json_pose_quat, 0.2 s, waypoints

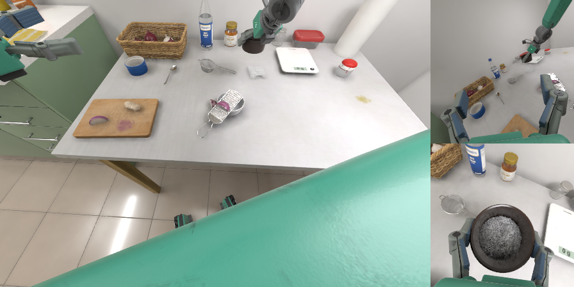R 633 -367 929, 68 -11 -73, -16 -99 0, 93. L 515 147 1076, 53 -84 -7, -84 -52 -13, 116. Base. Camera 107 -22 1198, 48 -18 -86, -34 -94 0
{"right": {"position": [0.633, -0.367, 0.929], "rotation": [0.029, 0.926, -0.077, 0.368], "gripper": 0.093}, "left": {"position": [0.515, 0.147, 1.076], "rotation": [0.290, 0.616, -0.394, 0.617], "gripper": 0.116}, "base": [0.000, 0.000, 0.000]}

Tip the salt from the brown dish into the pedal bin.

{"right": {"position": [0.593, -0.356, 0.939], "rotation": [0.032, 0.926, -0.085, 0.366], "gripper": 0.083}, "left": {"position": [0.515, 0.146, 1.076], "rotation": [0.289, 0.616, -0.394, 0.617]}}
